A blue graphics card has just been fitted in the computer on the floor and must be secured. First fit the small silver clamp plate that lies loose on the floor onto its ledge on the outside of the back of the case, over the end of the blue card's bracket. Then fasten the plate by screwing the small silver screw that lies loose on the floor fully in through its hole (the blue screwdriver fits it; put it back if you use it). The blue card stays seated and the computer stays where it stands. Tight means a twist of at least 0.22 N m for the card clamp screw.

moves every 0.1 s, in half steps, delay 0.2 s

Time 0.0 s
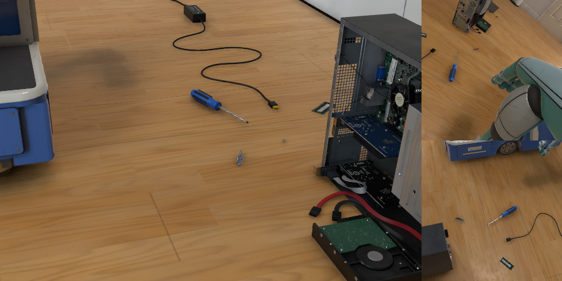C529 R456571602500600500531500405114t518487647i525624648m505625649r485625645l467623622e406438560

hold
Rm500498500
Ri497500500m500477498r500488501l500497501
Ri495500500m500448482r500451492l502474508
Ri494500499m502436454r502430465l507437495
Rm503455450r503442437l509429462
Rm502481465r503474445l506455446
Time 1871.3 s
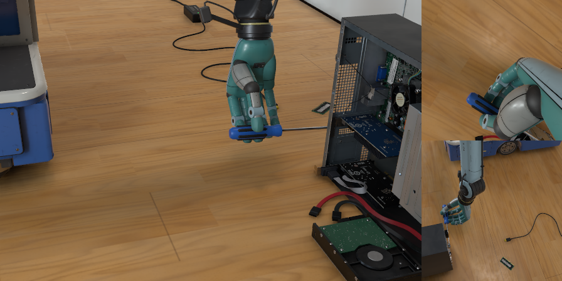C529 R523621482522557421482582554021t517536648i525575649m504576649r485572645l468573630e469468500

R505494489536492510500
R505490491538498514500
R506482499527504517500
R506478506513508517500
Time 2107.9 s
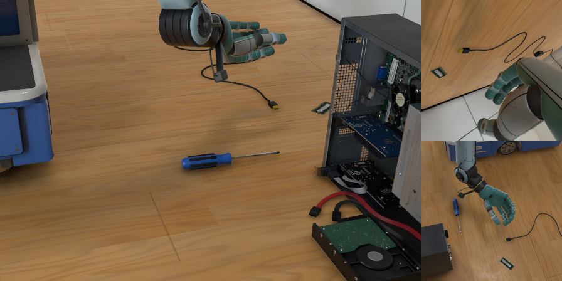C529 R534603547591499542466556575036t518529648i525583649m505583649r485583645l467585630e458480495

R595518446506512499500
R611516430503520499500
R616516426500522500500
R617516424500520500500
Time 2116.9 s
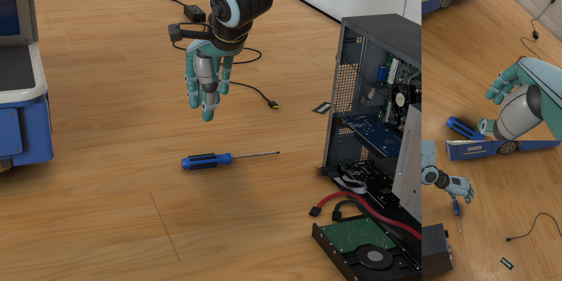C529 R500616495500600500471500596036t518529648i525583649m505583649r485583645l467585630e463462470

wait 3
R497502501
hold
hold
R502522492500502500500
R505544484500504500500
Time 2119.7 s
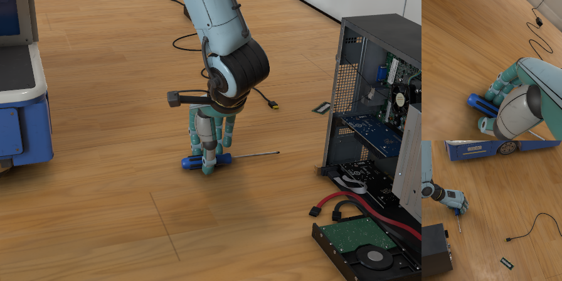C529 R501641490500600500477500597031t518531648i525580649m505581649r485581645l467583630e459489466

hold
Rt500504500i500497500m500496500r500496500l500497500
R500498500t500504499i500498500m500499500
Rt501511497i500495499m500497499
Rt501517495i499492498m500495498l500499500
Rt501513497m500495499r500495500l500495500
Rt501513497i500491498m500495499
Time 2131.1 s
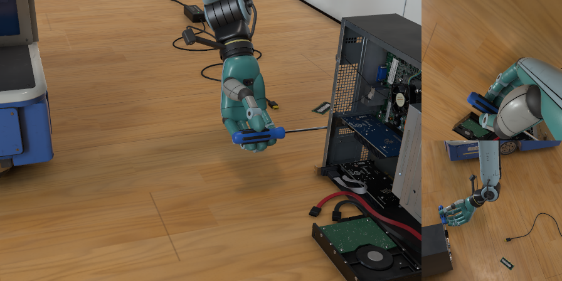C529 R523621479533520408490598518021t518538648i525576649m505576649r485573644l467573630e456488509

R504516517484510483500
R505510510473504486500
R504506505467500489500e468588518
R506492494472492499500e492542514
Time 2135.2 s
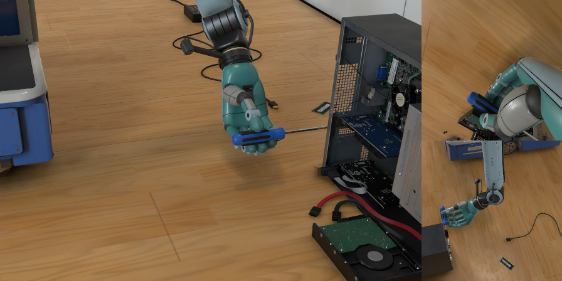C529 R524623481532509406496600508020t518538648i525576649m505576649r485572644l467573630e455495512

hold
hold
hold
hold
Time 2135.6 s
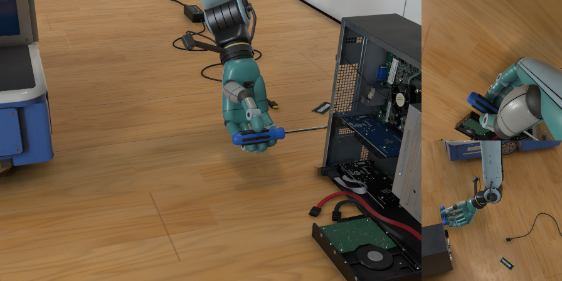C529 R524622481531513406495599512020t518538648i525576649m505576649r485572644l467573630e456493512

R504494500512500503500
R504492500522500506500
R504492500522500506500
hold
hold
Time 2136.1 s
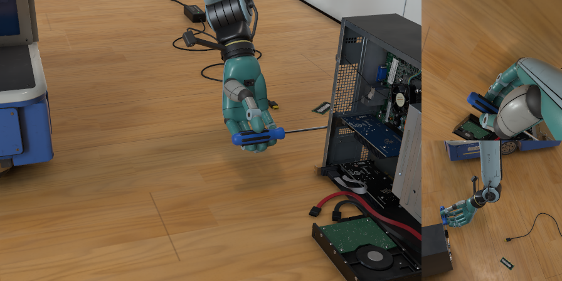C529 R524622481531521407492598520020t518538648i525576649m505576649r485572644l467573630e459488510

R504496500503500499500
Rt499519494i499487496r501499500
hold
hold
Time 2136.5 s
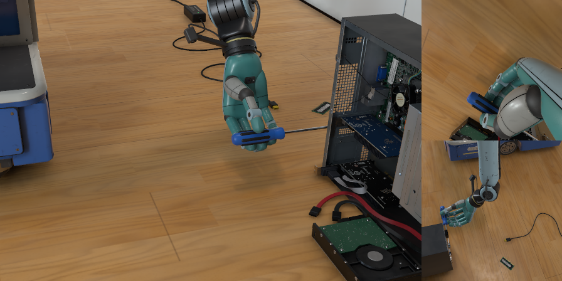C529 R524622481531523408492597522021t518538648i525576649m505577649r485573644l467573630e460486510

R504496500511500502500
R504494500518500504500
R506494501518500504500
hold
hold
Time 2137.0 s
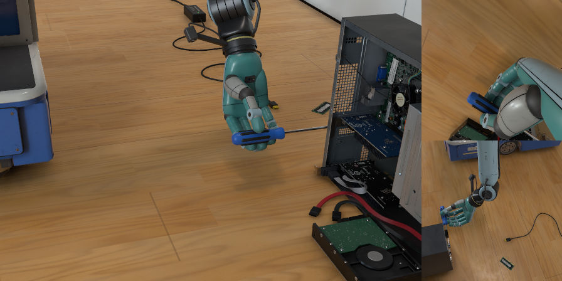C529 R523622481531528409491596526021t518538648i525576649m505577650r486573644l467573630e461482509

hold
hold
hold
hold
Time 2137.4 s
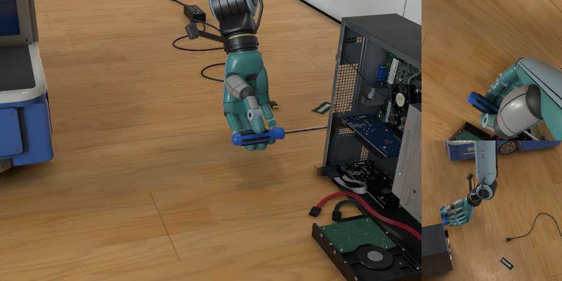C529 R523622481530531410490595530021t518538648i525577649m505577650r486573644l467573630e462481508

R504494500510500504500
R504494500516500505500
hold
R504496500511500502500
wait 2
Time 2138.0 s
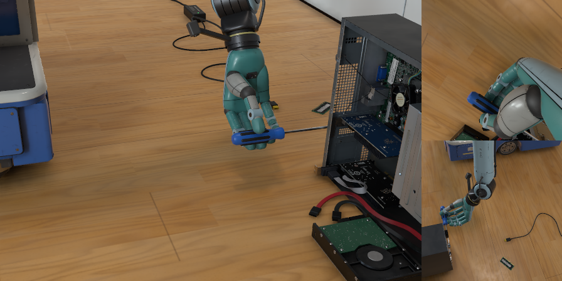C529 R523622481530537412488593535021t518538648i525577649m505577650r486573644l467573630e464477507

hold
hold
hold
hold
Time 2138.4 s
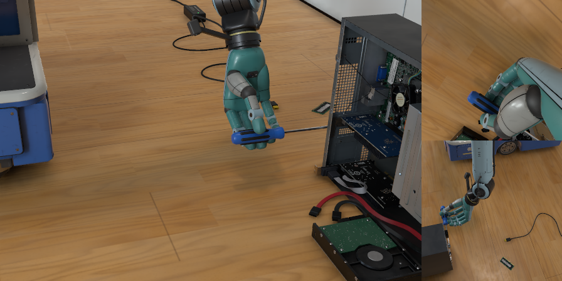C529 R524622481530538412487592536021t517538648i525577649m505577650r486573644l467573630e464477506

Rt501519494i500487496m500493497
hold
hold
hold
hold
hold
hold
Rt502519494r499499500
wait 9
Rt503519494r501498499
hold
hold
hold
hold
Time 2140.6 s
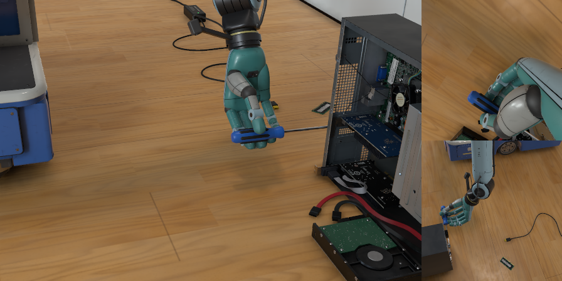C529 R524622481530538413487592536020t518538648i526576649m505576649r486573644l467573630e464477506

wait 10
R498500499497500498500
R494500499495500497500
R485500498495500497500
R479500496
R470500496
R467498496
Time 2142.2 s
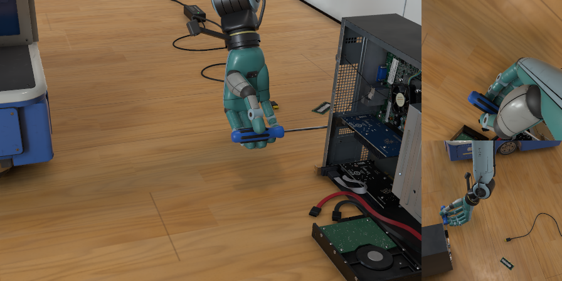C529 R523622480530536412488593534020t517538648i526576649m505576649r486573644l467573630e463477507

R473498498
hold
hold
hold
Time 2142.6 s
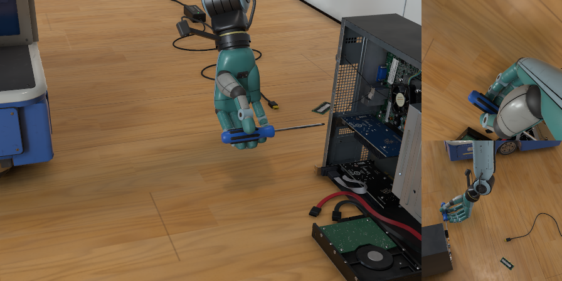C529 R518622480530536412489593534020t518538648i525576649m505576649r486572644l467573630e462475507

hold
hold
hold
R503498499
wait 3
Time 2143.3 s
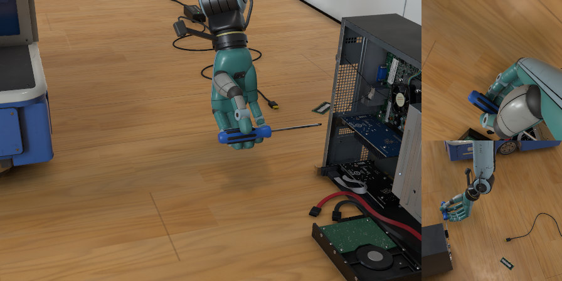C529 R518622480530536412489593534020t518538648i525576649m505576649r486572644l467573630e462475507

hold
R493498500511500505500
R487496502525500509500
R483492501538500511500
R481492500543500515500
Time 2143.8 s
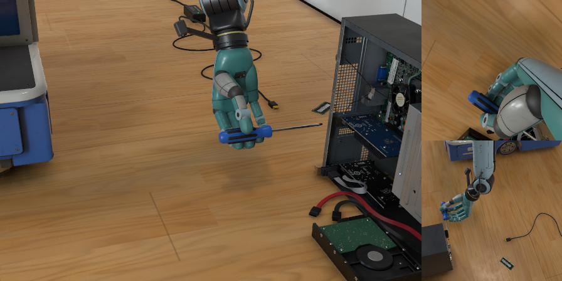C529 R518622480530537412488593535020t518538648i525576649m505576649r486572644l467573630e462475507

R479492499545500514500
R479494499545502514500
R483498501544502513500
R485502502544502513500
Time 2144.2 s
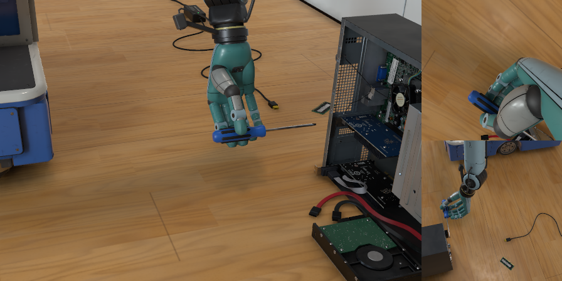C529 R515622481527558423481581555020t518538648i525576649m505576649r486572644l467573630e469462499

R486504503539500512500m501494498r499500500
R490504501534500509500
R492504502530500509500
R491506499531502510500
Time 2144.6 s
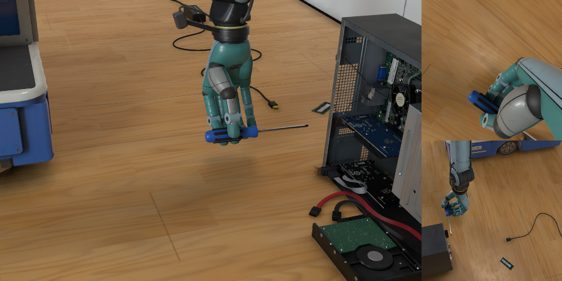C529 R512623482522575438476566571020t518538648i525576649m505576649r485573644l467573630e477456492

R491508504536502510500
R489510503542500512500e481522432
R489512507547500512500
R489512507547500512500
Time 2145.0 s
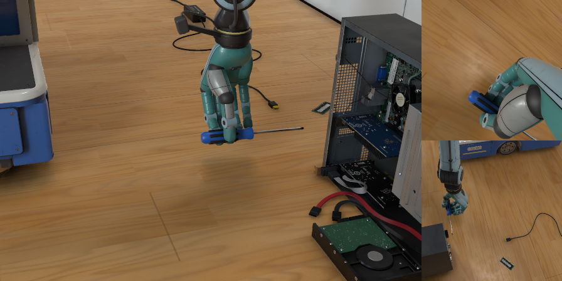C529 R510624482517585450473552581020t518538648i525576649m505576649r485573644l467573630e478456484

R488514509548502513500
R484518511547504512500
R477526514547508512500
R473536516544510513500
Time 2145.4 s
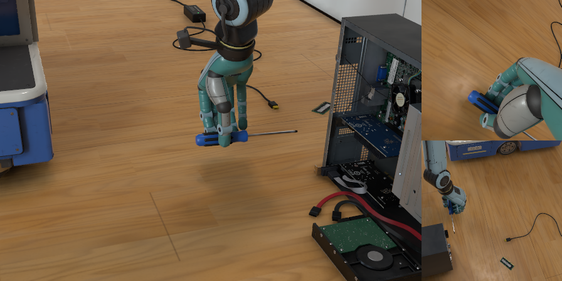C529 R508626484510595472471530591020t518538648i525576649m505576649r485573644l467573630e475462474

R471546520541512514500
R473554516533512511500
R481558512
R490548505
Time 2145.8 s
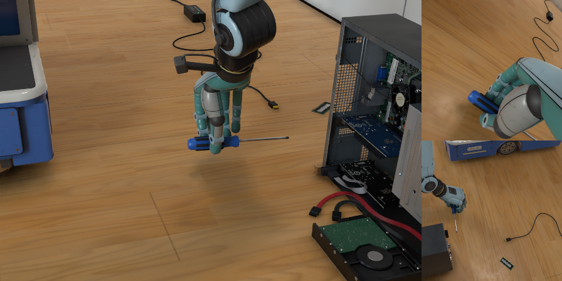C529 R504632488502600493474507596020t518538648i525576649m505576649r485573644l467573630e471474467

R496530502
R497514501
hold
hold
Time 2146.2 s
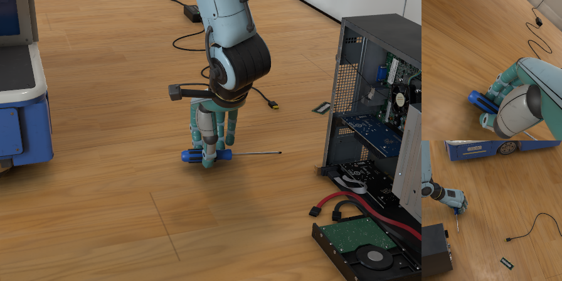C529 R502639489500600500477500597020t518538648i525576649m505576649r485573644l467573630e469483465

hold
hold
R500504500
R500508500
R500508500
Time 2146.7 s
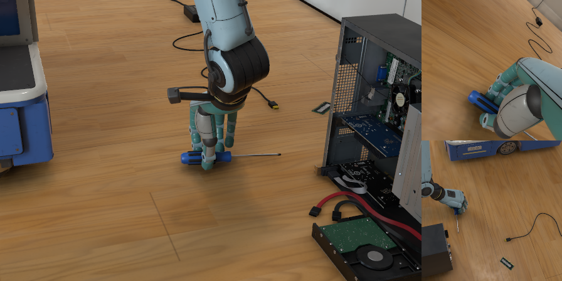C529 R502639489500600500477500597020t518538648i525576649m505576649r485573644l467573630e469483465

R500506500
hold
hold
hold
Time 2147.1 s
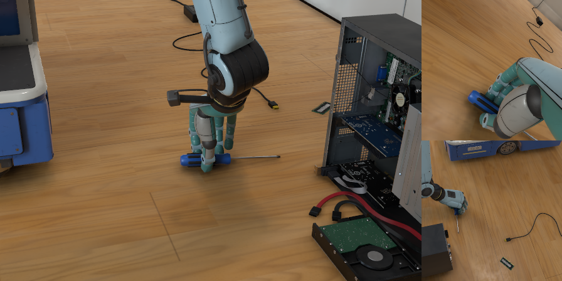C529 R501641489500600500477500597020t518538648i525576649m505576649r485573644l467573630e468484465

R502500501t502515496i499490497m500496499
Rt500505499i500497499m500499500
Rt500499500i500501500m500501500r500501500
R500500500l500501500
Rt500499500r500502500l500502500
Ri500501500m500501500
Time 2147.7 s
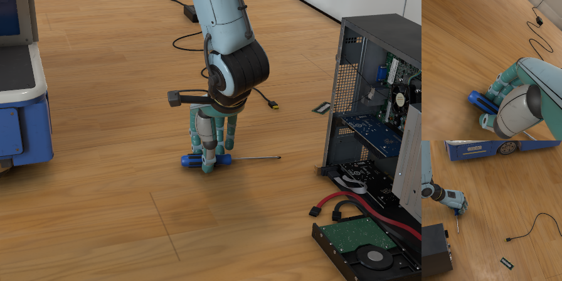C529 R502641489500600500477500597023t518536648i526577649m505578649r485574644l467574630e468484465

Rt500497500i500503500m500503500r500503500l500504500
Ri500504500m500504500r500503500
Rt500496500m500502500
Rm500499500
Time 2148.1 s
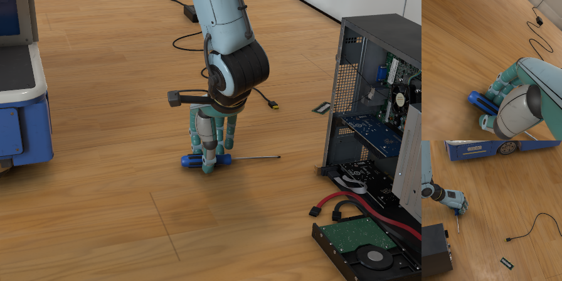C529 R502641489500600500477500597026t518535648i526579649m505580649r485576644l467577630e468484465

hold
Ri500501500
Rt500501500
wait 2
R500498500i500499500
Rt501501500
Rr500501500
Rt500499500i500499500m500501500r500503500l500504500
R500498500t500498500l500505500
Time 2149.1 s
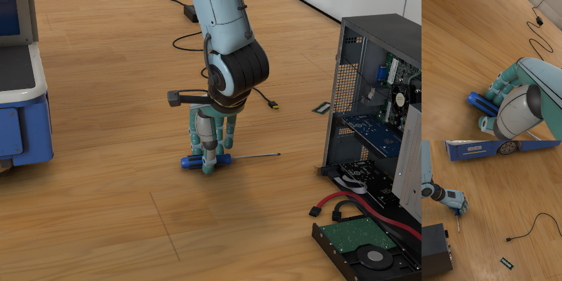C529 R502641489500600500477500597029t518533648i525581649m505579649r485578644l467578630e468484465

hold
hold
Rr501500501
Rm499500500
hold
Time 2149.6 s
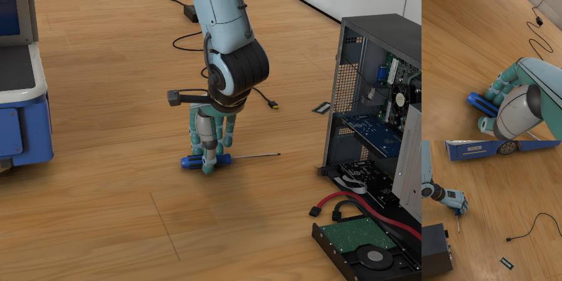C529 R502641489500600500477500597031t518532648i525580649m505580649r485581645l467583630e468484465

Rt500501500i500499500m500498500r500498500l500498500
Rt499500500i499500500m500499500r500497500l500497500
R498498499t500506499i499498499m500498499
Rt500501500i500499500m500498500
Rt500501500i501500500m500499500
Rt501507498i500497499m500498499
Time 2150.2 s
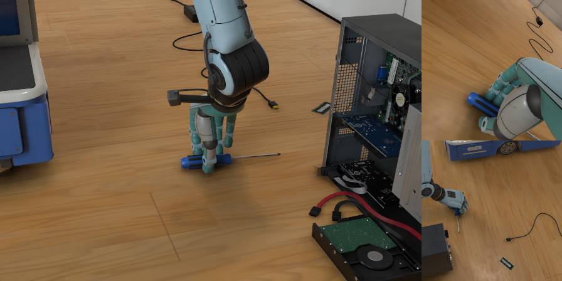C529 R501640489500600500477500597026t518535647i525579649m505578649r486578645l467580630e468484465

R500500500t502516495i499492498m500495498
Rt502519495i499490498m500494498r500496500l500496500
hold
Ri500490497
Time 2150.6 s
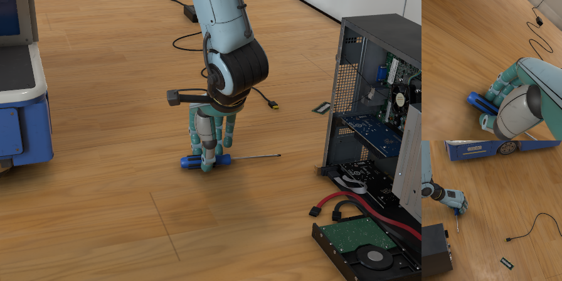C529 R501640489500600500477500597022t518538646i525578648m505577649r486577645l467580630e468484465

Rt500513496m501493498r500498500l501498500
Ri500490497
Rt500515495i500490497
Rt501516495m500494498
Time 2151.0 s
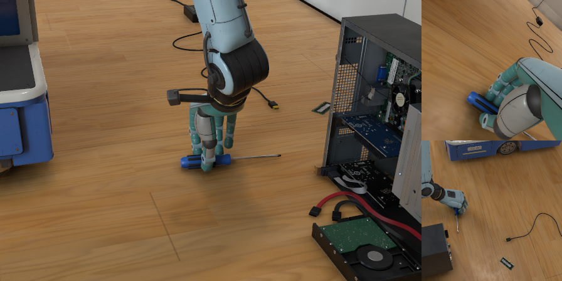C529 R501640489500600500477500597021t518538647i525577648m505577649r486573645l467575630e468484465

Rt501517495i499489498r500499500l500499500
hold
hold
Rt500515495i500490497
Rt500513496i500491497
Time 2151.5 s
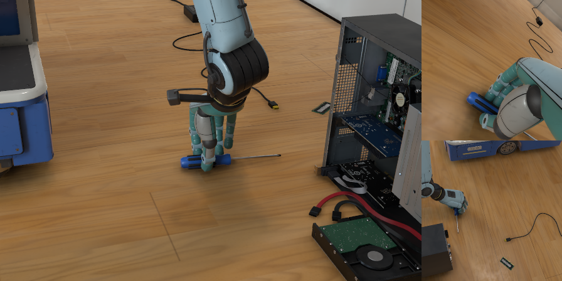C529 R501640489500600500477500597021t518538647i525577649m505577649r486572645l468574630e468484465

Rt500511497i500492498m500495499
Rt500513496m500495498
Rt501517495i500490497m500494498
Ri500489497
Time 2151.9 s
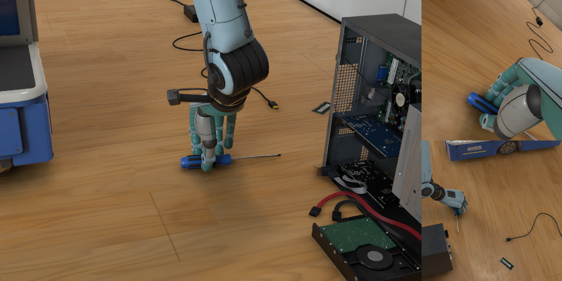C529 R501640489500600500477500597022t518538647i525577649m505577649r486572645l468574630e468484465

Rt501518495i499488497m500493498r500499500l500499500
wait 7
R500494500
R500486500
R500474500
